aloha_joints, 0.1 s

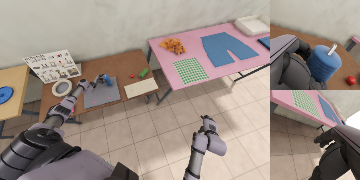R joints -8 20 112 5 -58 5, 470 -390 917, 16 -19 -97, 99 4 15, 96, tips 15 -12 123, 26 105 124, 5 106 125, -16 106 122, -40 102 103. L joints 1 40 57 132 -25 -26, 494 509 817, 62 -63 -48, -71 -70 1, 49, tips 16 -15 124, 23 -79 126, 5 -79 125, -12 -43 56, -28 -40 51. Torso joints 540. Base. Head 28 67. Camera 212 28 1629, 35 19 -92, 47 -88 0
[0.014, 0.700, 0.997, 2.301, -0.438, -0.451, 0.51, 0.016, -0.015, 0.124, 0.023, -0.079, 0.126, 0.005, -0.079, 0.125, -0.012, -0.043, 0.056, -0.028, -0.040, 0.051, -0.138, 0.349, 1.952, 0.088, -1.011, 0.088, 1.00, 0.015, -0.012, 0.123, 0.026, 0.105, 0.124, 0.005, 0.106, 0.125, -0.016, 0.106, 0.122, -0.040, 0.102, 0.103, 0.540, 0.000, 0.000, 0.000, 0.490, 1.162]

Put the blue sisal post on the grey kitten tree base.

[-0.003, 0.708, 1.033, 2.277, -0.419, -0.410, 0.36, 0.019, -0.055, 0.111, 0.022, -0.059, 0.122, 0.005, -0.058, 0.119, -0.012, -0.043, 0.056, -0.028, -0.041, 0.051, -0.137, 0.348, 1.952, 0.088, -1.013, 0.087, 1.00, 0.015, -0.012, 0.123, 0.026, 0.105, 0.124, 0.005, 0.106, 0.125, -0.016, 0.106, 0.122, -0.040, 0.102, 0.103, 0.540, 0.000, 0.000, 0.000, 0.490, 1.163]
